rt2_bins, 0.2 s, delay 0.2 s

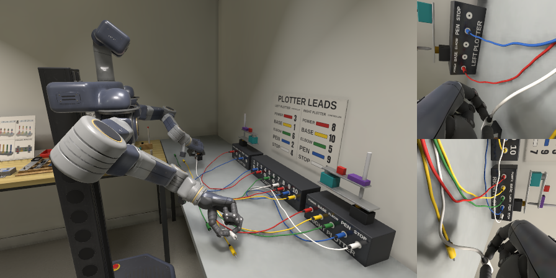R 364 -459 66, 12 -77 -63, 99 12 4, 1, tips 17 36 106, 19 58 108, 7 45 62, -10 44 55, -22 42 50. L 428 220 63, 6 65 -76, -99 13 3, 1, tips 18 -36 106, 20 -58 108, 6 -45 62, -10 -43 56, -22 -42 50. Base. Camera 154 -912 486, 29 92 -27, 95 -30 -1

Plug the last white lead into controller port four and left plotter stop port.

0 137 161 130 129 122 154 255 128 128 128 128 128 128 128 128 128 128 128 128 128 128 128 142 120 130 126 135 102 255 128 126 126 128 131 126 128 128 128 127 127 128 128 128 128 128 128 128
